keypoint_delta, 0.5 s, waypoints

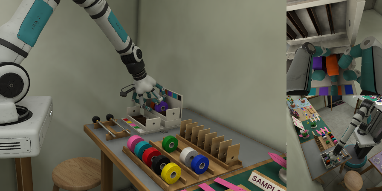R 57 383 1169, 39 89 24, 44 -41 80, 56, tips 0 -28 143, 25 -8 109, 16 22 109, -31 44 146, -26 -9 108. Base. Camera 448, 1 28 96, 100 -4 0

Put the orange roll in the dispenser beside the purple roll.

R499492499498502496502498503t500495503i500500500m500499500r499502501l500500500 B500500500
